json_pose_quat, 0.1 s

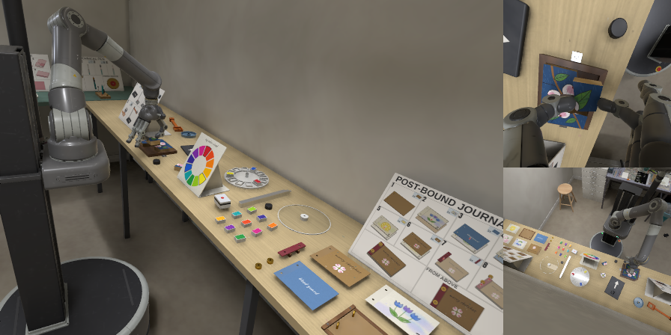R 408 333 78, 0 0 -100, -95 -32 0, 35, tips 0 -31 159, 30 97 176, 0 27 161, -30 106 171. Base. Camera 49 -1183 625, 49 77 -40, 86 -49 12
{"arm": {"position": [0.408, 0.333, 0.078], "rotation": [0.000, 0.812, -0.584, -0.001], "gripper": 0.035, "thumb": [0.000, -0.031, 0.159], "index": [0.030, 0.097, 0.176], "middle": [0.000, 0.027, 0.161], "ring": [-0.030, 0.106, 0.171]}, "base": [0.000, 0.000, 0.000]}

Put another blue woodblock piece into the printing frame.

{"arm": {"position": [0.406, 0.332, 0.066], "rotation": [0.010, 0.791, -0.612, -0.001], "gripper": 0.019, "thumb": [0.000, -0.019, 0.153], "middle": [0.000, 0.009, 0.151], "ring": [-0.030, 0.108, 0.170]}}
